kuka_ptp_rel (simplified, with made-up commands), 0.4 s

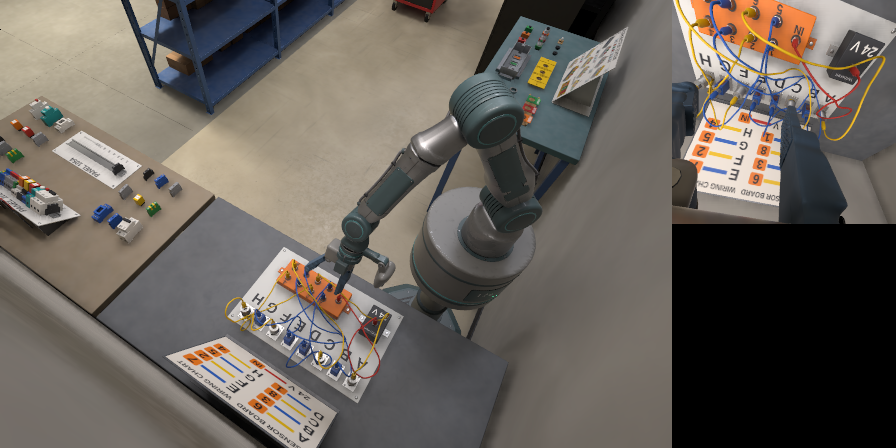R joints 92 27 127 50 18 -92, 76 -487 241, 23 -25 -94, 72 69 -1, 90. Torso joints 400. Base. Camera 493 -655 1254, -52 18 -84, 25 97 5

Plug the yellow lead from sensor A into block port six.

END
